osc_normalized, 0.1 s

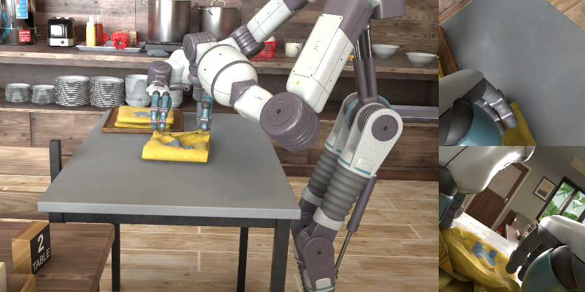R 555 -3 55, 1 54 -84, 2 84 54, 41, tips 22 27 153, 30 89 155, 6 89 154. L 418 4 62, 1 39 -92, 2 92 39, 41, tips 21 -27 153, 30 -88 154, 6 -89 154. Base. Camera 474 1657 487, -6 -96 -28, -100 5 5

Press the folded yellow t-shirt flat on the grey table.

[0.001, -0.001, 0.033, -0.050, 0.003, 0.000, 0.31, 0.000, 0.000, 0.000, 0.000, 0.000, 0.000, 0.000, 0.000, 0.000, 0.001, 0.002, 0.030, -0.037, 0.004, -0.001, 0.31, 0.000, 0.000, 0.000, 0.000, 0.000, 0.000, 0.000, 0.000, 0.000, 0.000, 0.000, 0.000]
